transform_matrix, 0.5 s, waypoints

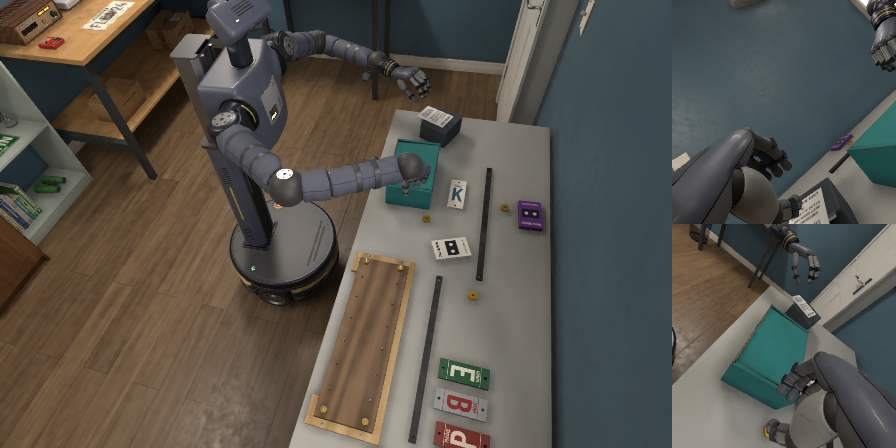R 602 -204 163, 0 0 -100, 11 99 0, 30, tips 15 25 124, 21 69 125, 4 69 125, -12 70 122, -28 72 109. L 583 250 155, 63 -39 -67, -57 36 -74, 30, tips 16 -25 124, 21 -69 125, 4 -69 125, -13 -70 121, -27 -71 109. Base. Camera 655 -1075 1135, -20 57 -80, 97 23 -8
right matrix: -0.994 0.109 -0.003 0.602 0.109 0.994 -0.003 -0.204 0.003 -0.003 -1.000 0.163; gripper: 0.030; thumb: 0.015 0.025 0.124; index: 0.021 0.069 0.125; middle: 0.004 0.069 0.125; ring: -0.012 0.070 0.122; little: -0.028 0.072 0.109
left matrix: -0.531 -0.566 0.631 0.583 -0.847 0.358 -0.393 0.250 -0.003 -0.743 -0.669 0.155; gripper: 0.030; thumb: 0.016 -0.025 0.124; index: 0.021 -0.069 0.125; middle: 0.004 -0.069 0.125; ring: -0.013 -0.070 0.121; little: -0.027 -0.071 0.109
base: 0.000 0.000 0.000

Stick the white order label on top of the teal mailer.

right matrix: -0.994 0.110 -0.003 0.602 0.110 0.994 -0.003 -0.206 0.003 -0.003 -1.000 0.163; thumb: 0.015 0.024 0.124; index: 0.021 0.069 0.126
left matrix: -0.532 -0.565 0.631 0.584 -0.847 0.359 -0.392 0.247 -0.005 -0.743 -0.669 0.156; thumb: 0.015 -0.024 0.124
base: 0.004 0.000 0.089
